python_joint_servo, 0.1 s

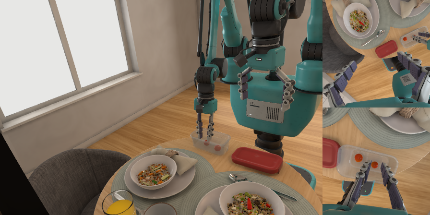R joints -8 34 163 -2 82 7, 458 -122 809, 13 -1 -99, 3 -100 1, 31. L joints -5 18 113 0 90 -10, 538 132 1034, -1 1 -100, -26 -97 -1, 116. Torso joints 135. Camera 1150 330 1328, -65 -64 -41, -65 75 -14
right.servo_j([-0.147, 0.591, 2.838, -0.029, 1.436, 0.114])
right.gripper.move(0.031)
left.servo_j([-0.095, 0.306, 1.969, -0.008, 1.576, -0.170])
left.gripper.move(0.116)
torso.move(0.135)

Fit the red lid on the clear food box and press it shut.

right.servo_j([-0.141, 0.403, 2.647, -0.025, 1.436, 0.090])
right.gripper.move(0.071)
left.servo_j([-0.119, 0.302, 2.060, -0.015, 1.583, -0.339])
